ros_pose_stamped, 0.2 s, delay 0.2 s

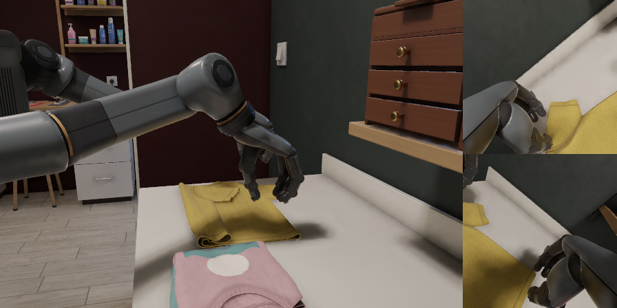R 674 -12 89, -1 0 -100, 93 37 0, 25, tips 17 26 123, 25 67 125, 6 68 125, -14 68 121. L 631 234 90, -1 0 -100, -93 -37 1, 30, tips 16 -23 124, 26 -70 125, 6 -70 125, -15 -70 121. Base. Camera 706 -634 310, -15 96 -24, 99 15 -1
right_pose: {position: {x: 0.6742, y: -0.0117, z: 0.0891}, orientation: {x: -0.561, y: -0.827, z: 0.000, w: 0.004}}
right_gripper: {position: 0.0254}
right_thumb: {thumb_x: 0.0168, thumb_y: 0.0257, thumb_z: 0.1234}
right_index: {index_x: 0.0254, index_y: 0.0675, index_z: 0.1246}
right_middle: {middle_x: 0.0056, middle_y: 0.0678, middle_z: 0.1249}
right_ring: {ring_x: -0.0145, ring_y: 0.0680, ring_z: 0.1208}
left_pose: {position: {x: 0.6314, y: 0.2342, z: 0.0903}, orientation: {x: 0.827, y: -0.563, z: -0.004, w: 0.001}}
left_gripper: {position: 0.0299}
left_thumb: {thumb_x: 0.0165, thumb_y: -0.0235, thumb_z: 0.1238}
left_index: {index_x: 0.0256, index_y: -0.0695, index_z: 0.1246}
left_middle: {middle_x: 0.0056, middle_y: -0.0702, middle_z: 0.1249}
left_ring: {ring_x: -0.0147, ring_y: -0.0703, ring_z: 0.1212}
base: {forward: 0.0000, left: 0.0000, turn_left: 0.000}

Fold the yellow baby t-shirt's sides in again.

right_pose: {position: {x: 0.6997, y: -0.0039, z: 0.0656}, orientation: {x: -0.561, y: -0.827, z: -0.001, w: 0.003}}
right_gripper: {position: 0.0257}
right_thumb: {thumb_x: 0.0165, thumb_y: 0.0254, thumb_z: 0.1240}
right_index: {index_x: 0.0251, index_y: 0.0677, index_z: 0.1246}
right_middle: {middle_x: 0.0056, middle_y: 0.0676, middle_z: 0.1253}
right_ring: {ring_x: -0.0146, ring_y: 0.0679, ring_z: 0.1208}
left_pose: {position: {x: 0.6700, y: 0.2372, z: 0.0658}, orientation: {x: 0.826, y: -0.563, z: -0.002, w: -0.001}}
left_gripper: {position: 0.0297}
left_thumb: {thumb_x: 0.0166, thumb_y: -0.0234, thumb_z: 0.1240}
left_index: {index_x: 0.0254, index_y: -0.0697, index_z: 0.1247}
left_ring: {ring_x: -0.0150, ring_y: -0.0708, ring_z: 0.1212}
